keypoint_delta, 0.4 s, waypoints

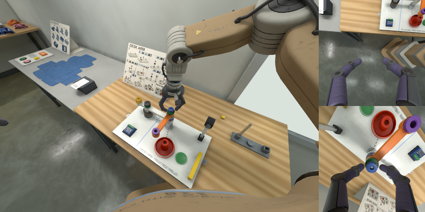R 57 433 361, 1 100 0, -99 1 -11, 36, tips 0 -27 146, 0 26 146. L -422 242 175, 14 95 27, 89 0 -45, 50, tips 0 34 146, 0 -33 147. Base. Head -13 49. Camera 1430, 0 75 66, 100 0 0

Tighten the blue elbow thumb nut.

R501501501468500537529499463t500503500i500496500 L500500500496500503504500498t500501500i500500500 B500500500
